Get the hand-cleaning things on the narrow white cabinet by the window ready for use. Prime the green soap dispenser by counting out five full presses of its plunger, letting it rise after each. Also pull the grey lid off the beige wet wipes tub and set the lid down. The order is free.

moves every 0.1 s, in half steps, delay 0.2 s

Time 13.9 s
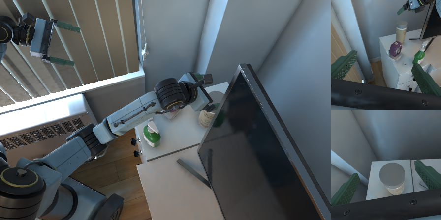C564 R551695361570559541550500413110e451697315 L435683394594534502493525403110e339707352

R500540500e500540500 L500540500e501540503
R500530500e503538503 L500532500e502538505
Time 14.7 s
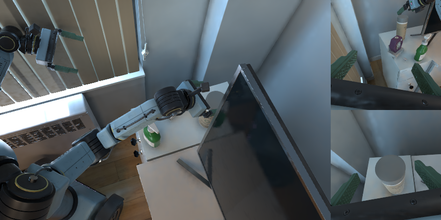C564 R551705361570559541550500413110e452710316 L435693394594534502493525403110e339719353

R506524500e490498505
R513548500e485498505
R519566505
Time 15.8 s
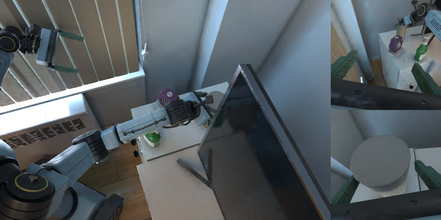C564 R559730364570559541550500413110e452710316 L435693394594534502493525403110e339719353

hold
R500502500500500500460
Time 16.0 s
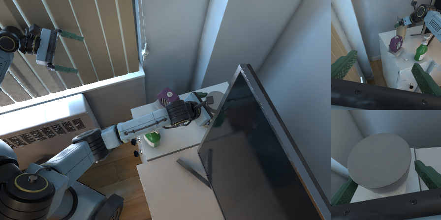C564 R559730364570559541550500413110e452710316 L435693394594534502493525403110e339720353

R500500500500500500460
R500500500500500500460
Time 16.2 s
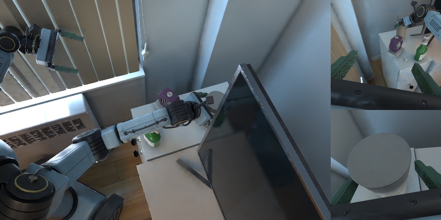C564 R559730364570559541550500413110e452710316 L435693394594534502493525403110e339720353

R500500500500500500460
R500500500500500500460
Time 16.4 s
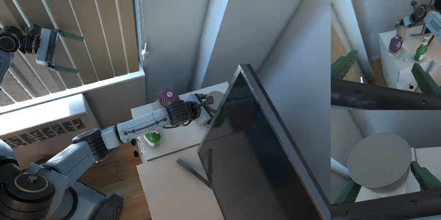C564 R559730364570559541550500413087e452710316 L435693394594534502493525403110e339720353

R500500500500500500490
R500498500500500500490
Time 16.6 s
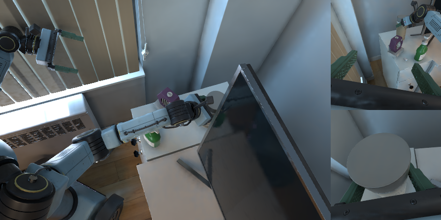C564 R559730364570559541550500413077e452710316 L435693394594534502493525403110e339720353

R500482500500500500490 L500500496499502502500
R499460502500498500500 L498498489501504503500
R495434507500492500500 L495496479500506504500
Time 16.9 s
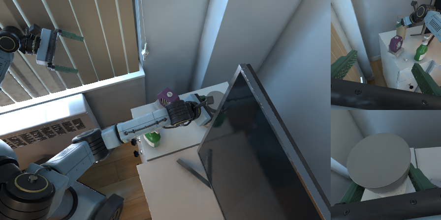C564 R559730364570559541550500413077e452710316 L435693394594534502493525403110e339720353

R487418512500488500500 L496494471500510506500
R478410519501478498500e511486511 L498490465501514509500
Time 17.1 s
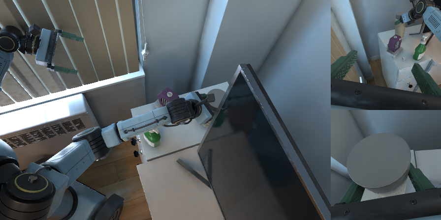C564 R559725365569559541551500414077e452709317 L435693393594535500491525404110e339719354

R467412526501468498500e515488506 L500488461501518513500
R459426525501464498500e516490504 L503484465501518513500
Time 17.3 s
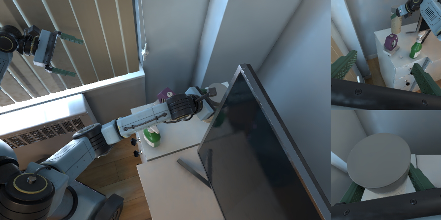C564 R557716366567559545556500417077e453707319 L435692389592538496486525404110e339719354

R455440528500464500500e513492505 L505484470502516511500
R451454529500464500500 L507482475502516511500
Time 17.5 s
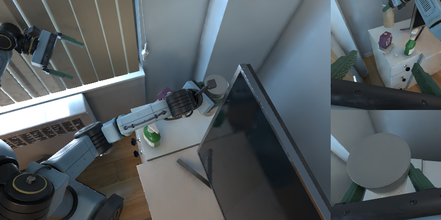C564 R553706369560559554566500425077e454705320 L435691385590543490478524406110e340717357

R449462528500462500500 L512480479500516511500
R447472527500462500500 L513480482500516511500
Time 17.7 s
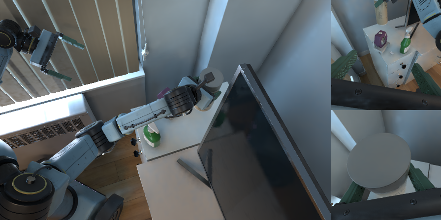C564 R548701372553559561576500435077e455705321 L436689382587547486472524407110e342715360

R446476525500462500500 L514480486500514511500
R442480523500462500500 L517480489501514509500
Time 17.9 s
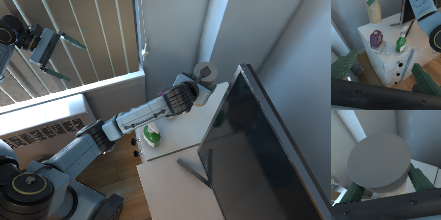C564 R542697375543559568584500446077e456704321 L437687380584550480465523409110e344713363

R440484522503462499500 L519480490501514509500
R438488524502462501500 L521478491502516511500
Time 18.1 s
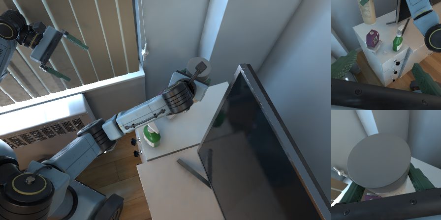C564 R537695377534559573591500458077e457703322 L439685379581554476460521411110e347710366

R435494520500462500500e501502496 L521476495502516511500
R431496519500462500500e497504497 L523474496500516511500
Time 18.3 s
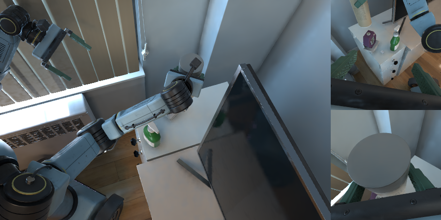C564 R530693380523559578596500472077e457703322 L441682377578556472454520413110e351706369

R428498516500464500500e492504499 L524476498500514511500
R424500514500462500500e491508495 L528476500502516511500
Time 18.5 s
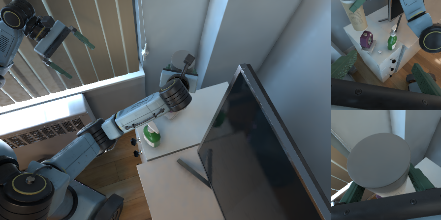C564 R523693382512559580599500486077e457703322 L444680377573560468448519417110e355702372

R421502511500462500500e501518481 L532474501502518511500
R412506506500464500500e507532464 L537474505501520513500e541428526
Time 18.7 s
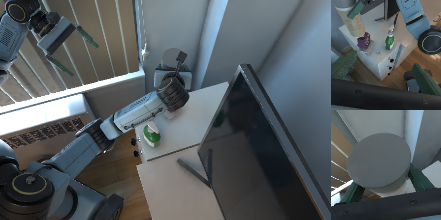C564 R515693384501559581600500499077e456703322 L446677377569563464443516420110e359697374

R404508498500464500500e509538452 L540474507503520516500e540414530
R395508489501464503500e507540447 L543472510503522516500e545404521
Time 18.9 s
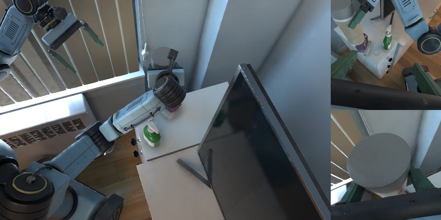C564 R506693385489559580599499513077e456705320 L450674377563566459436514424110e364691377

R393506479501468503500e507540443 L544474512503524516500e548394514
R401502469499478502500e509538437 L543482512503522516500e546394502
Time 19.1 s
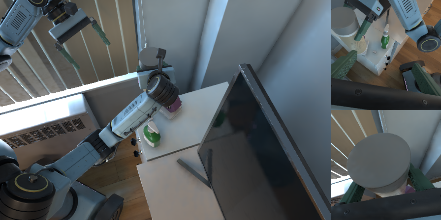C564 R495694384479559578596499527077e457709315 L455671378555571455429510430110e369681380

R411498464500484500500e512532434 L536486513503518514500e547400490
R430496465502490501500e513524443 L528492511502514511500e544418480
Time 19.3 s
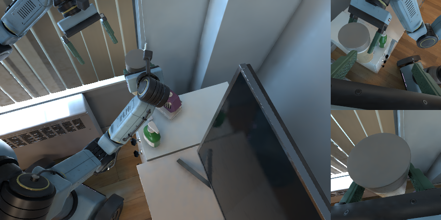C564 R484695381471559575593500537077e457714309 L460669380546574450423506437110e374670381

R451496471e510518457 L519496507502512507500e534438477
R475496482e507510477 L509500505
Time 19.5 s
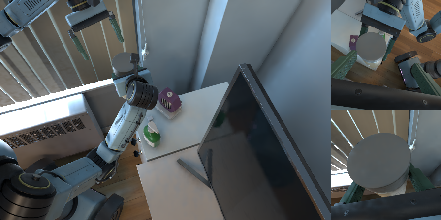C564 R474694377467559574591499541077e458717302 L463667381538576448418502442110e379658380

L503500503
hold
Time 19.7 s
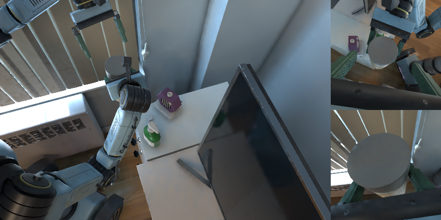C564 R470694375466559574591499542077e459719297 L465667381534577447416500446110e383651378

hold
L507520488
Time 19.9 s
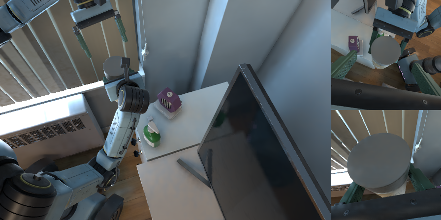C564 R470694374466559574591500542077e460720296 L465667382535577447416500446110e384650377

L514540475
L519554467499500502500
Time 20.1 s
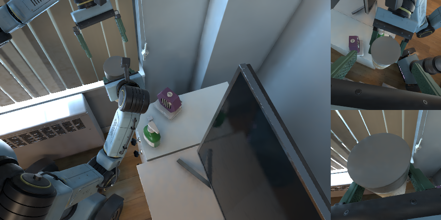C564 R470694374466559574591500542077e460720296 L465667381535577447416501446110e384650377

R500500500 L522554463
L518546468
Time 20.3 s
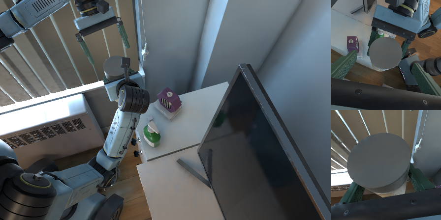C564 R470694374466559574591500542077e460720296 L467673378535577447416501446110e384654377

L513532477
L507516488
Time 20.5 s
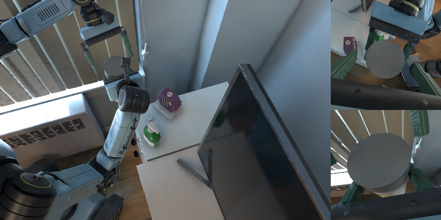C564 R470694374466559574591500542077e460720296 L470679374534578447416500446110e385658376

hold
hold
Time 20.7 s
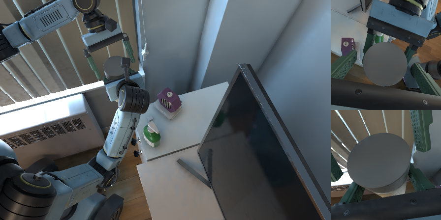C564 R470694374466559574591500542077e460720296 L471682372534578447416500446110e386661375

hold
L499500502500500500460
L499500502500500500460
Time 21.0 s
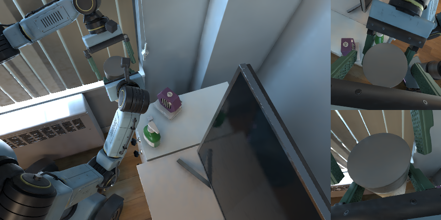C564 R470694374466559574591500542077e460720296 L471682372534578447416500446110e386661374

L500500500500500500460
L500500500500500500460
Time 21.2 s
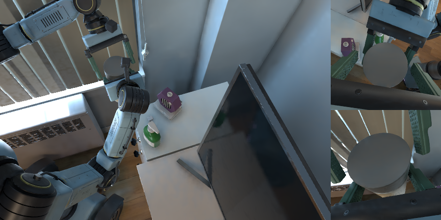C564 R470694374466559574591500542077e460720296 L471682372534578447416500446099e386661374

R500498500 L501500498500500500460
L500500500500500500490
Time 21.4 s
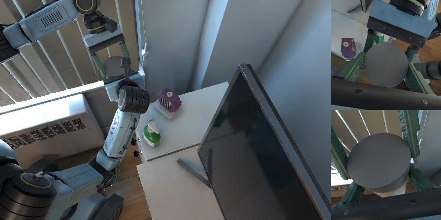C564 R470694374466559574591500542077e460720296 L471682372534578447416500446079e386661374

L498494499500500500490
L498486499500500500490
L501474498
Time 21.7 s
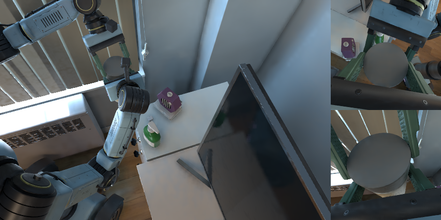C564 R470694374466559574591500542077e460720296 L471682372534578447416500446078e386661374

L501462498
L500458500e501468503
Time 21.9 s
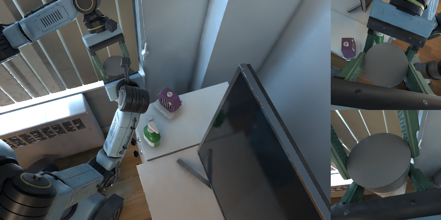C564 R470693374466558574591500542077e460720296 L471681372534578447416500446078e386660374

L499452502e500458504
L499462502e499464504
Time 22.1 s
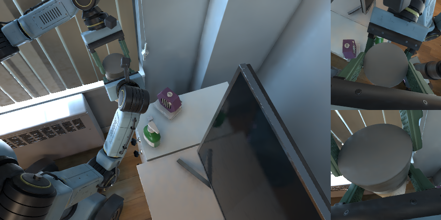C564 R470694374466559574591500542077e460720296 L471677372534578447416500446078e387658374

L500480500
hold
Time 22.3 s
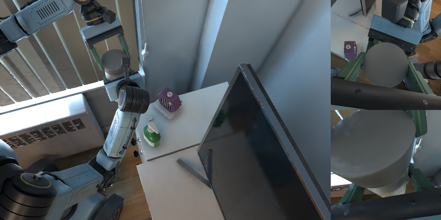C564 R470694374466559574591500542077e460720296 L471672372534578447416500446078e387653375

hold
hold
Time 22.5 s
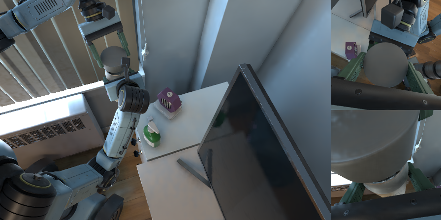C564 R470694374466559574591500542077e459719296 L471669372534578447416500446078e387651375

R519500511
R541504526500502500500
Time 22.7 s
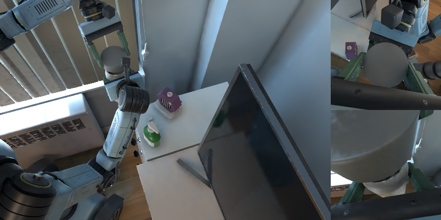C564 R470694374466559574591500542077e459720296 L471669372534578447416500446078e387651375

R564504535500506500500
R581500535500512500500 L499502502
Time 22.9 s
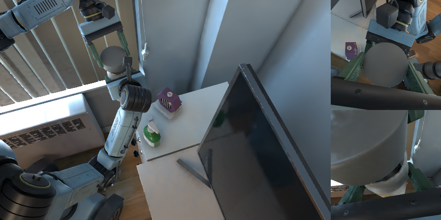C564 R473694376466559574591500542077e460719297 L471669372534578447416500446078e387651375

R598496528500520500500 L499500504
R607494521500530500500 L498500506
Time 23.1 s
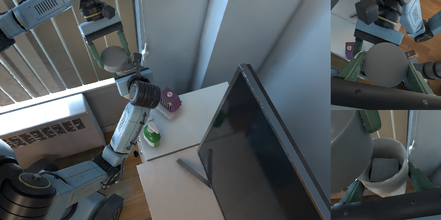C564 R480695380468559574592500539077e463717299 L471669372534578447416500446078e387651375

R611492512500536500500 L500500506
R602492502500538500500 L499500508
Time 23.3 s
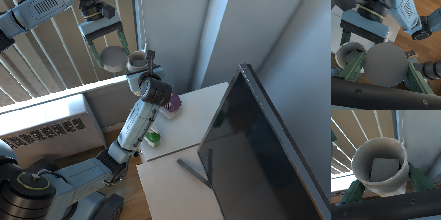C564 R491694383474559577595500532077e468714301 L471669373534578447416500446078e387651375

R596492495501540498500 L500500511
R587494490501540498500 L500502513500498500500
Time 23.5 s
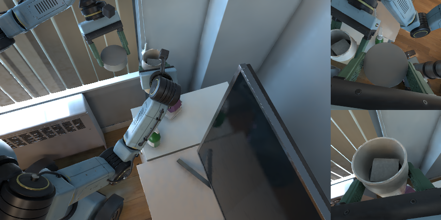C564 R502694385485559579598501519077e471712302 L471670374534578447416500446078e387651375

R580494485501540498500 L501502515
R575498481500540500500 L501504515500496500500
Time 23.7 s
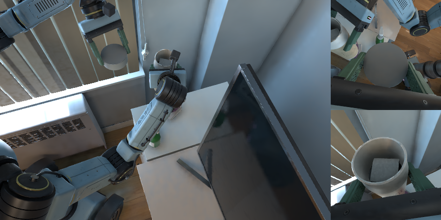C564 R512693384497559581600500504077e473711302 L471670375534578447416500446078e387650375

R572502480500540500500 L503504514500496500500
R568504478500538500500e483502517 L503506514500494500500
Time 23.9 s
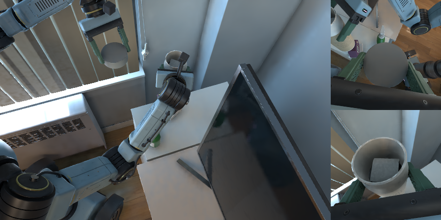C564 R521693383508559580599500490077e474711302 L471670377535577447417500445078e387649374

R564508477503538499500e466500534 L507508511500492500500
R560512476500540500500e459496540 L509512510501490498500
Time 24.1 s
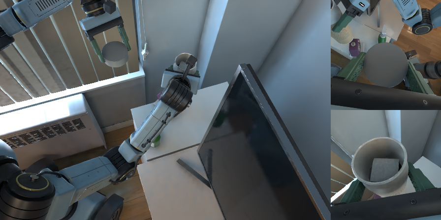C564 R528693380520559578597500475077e474711302 L471671378536577448418500443078e388649374

R559516475500540500500e457492541 L512518507501486498500
R557520474500538500500e457490541 L514526503500482500500
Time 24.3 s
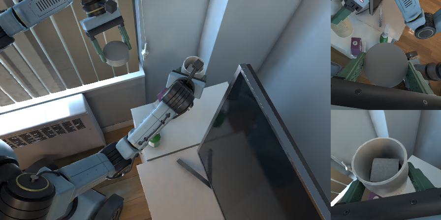C564 R536695378531558575592500461077e471711305 L472672379538577449420500440078e388649374

R553530473500538500500e455488541 L518540496500476500500
R551534472500538500500e462492533 L522556491500470500500
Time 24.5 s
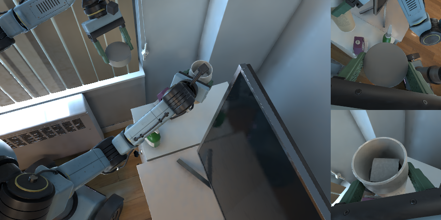C564 R542697375541559570586500449077e466710309 L474674380541577451423500436078e387651375

R544538474501536498500e467494524 L525576486500466500500
R537540475500532500500e471494519 L526590482500464500500
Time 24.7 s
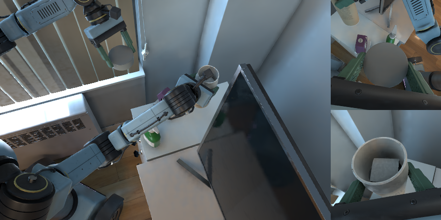C564 R548701372551559563578501437077e462708314 L476679379545577456430500429078e385655376

R529540481500526500500e479496511 L522600481500464500500
R521538484500520500500 L519606484500464500500
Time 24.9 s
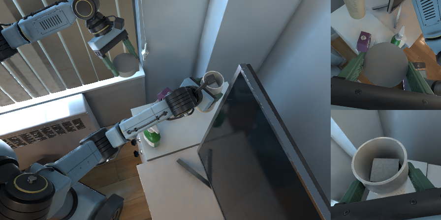C564 R553705370559558556569500428077e459708316 L479688378550578462440500420078e383663377

R515536489500516500500 L516608485500468500500
R512534490500512500500 L513608488500472500500
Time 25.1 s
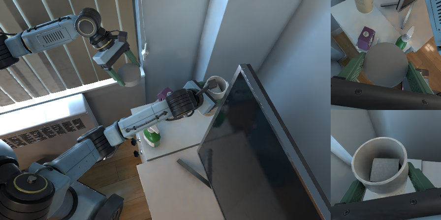C564 R556709368563559551562500422077e456707317 L481699376555578469451500413078e381671376

R510534491500510500500 L511610489501474498500
R508532490500510500500 L508610490501474498500e490550475
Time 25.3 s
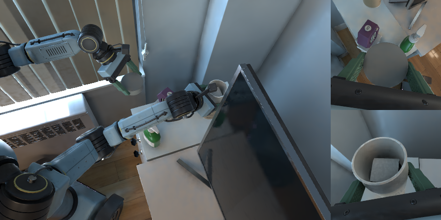C564 R557713367566559547558500418077e455708317 L483711375558578475462499408078e379679374

R507532494500508500500e488500504 L507610492502476501500e495542473
R506530496501506498500e485494511 L505606498502478501500
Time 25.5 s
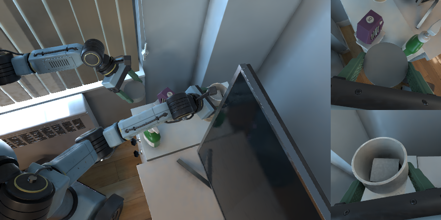C564 R558717366567559544555500416077e455708317 L484723373561577481471500404078e378685371

R503532497500504500500e486498508 L503602497500482500500
R501528496500504500500 L501590496500486500500
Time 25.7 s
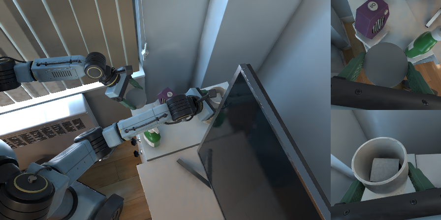C564 R559721365569559543552500415077e454708317 L485735373562578487479500402078e377690368

R499528497 L501574498500490500500
R499524497 L500560500500492500500
